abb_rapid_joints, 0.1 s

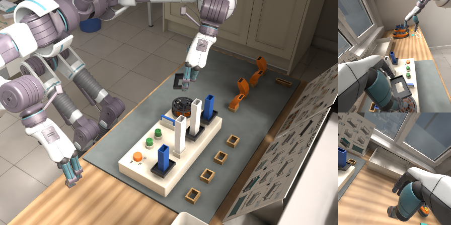R joints 147 92 -92 107 -103 77 -151, 642 -623 235, -1 0 -100, 97 -26 0, 45, tips 22 26 153, 30 90 155, 6 91 155. L joints 131 25 -75 90 105 -74 7, 720 -109 271, -25 -3 -97, -43 90 8, 44, tips 21 -14 153, 22 -102 155, 9 -56 79. Torso joints 291. Base. Camera 1240 -1025 1077, -40 62 -68, 83 55 1
T_ROB_R: MoveAbsJ [146.8,92.2,-91.8,106.9,-103.3,76.8,-150.6], vmax, fine, tool0;
T_ROB_R: g_MoveTo 44.5;
T_ROB_R: Set_thumb [21.6,25.5,152.8];
T_ROB_R: Set_index [29.6,90.4,154.5];
T_ROB_R: Set_middle [6.1,90.5,154.8];
T_ROB_L: MoveAbsJ [130.8,25.0,-75.1,90.1,105.4,-73.9,7.4], vmax, fine, tool0;
T_ROB_L: g_MoveTo 44.0;
T_ROB_L: Set_thumb [21.4,-14.3,153.0];
T_ROB_L: Set_index [21.7,-101.7,154.8];
T_ROB_L: Set_middle [8.7,-55.9,78.7];
Set_torso [291.2];
Set_base [0.0,0.0,0.0];

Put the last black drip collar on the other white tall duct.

T_ROB_R: MoveAbsJ [146.8,92.2,-91.7,106.9,-103.3,76.8,-150.6], vmax, fine, tool0;
T_ROB_R: g_MoveTo 44.6;
T_ROB_R: Set_thumb [21.4,25.7,152.9];
T_ROB_R: Set_index [29.7,90.2,154.5];
T_ROB_L: MoveAbsJ [132.1,17.1,-75.2,79.6,107.0,-76.6,-1.2], vmax, fine, tool0;
T_ROB_L: g_MoveTo 28.8;
T_ROB_L: Set_thumb [21.8,-24.6,152.2];
T_ROB_L: Set_index [22.7,-90.5,153.6];
T_ROB_L: Set_middle [8.7,-56.0,78.7];
Set_base [0.0,0.1,0.0];
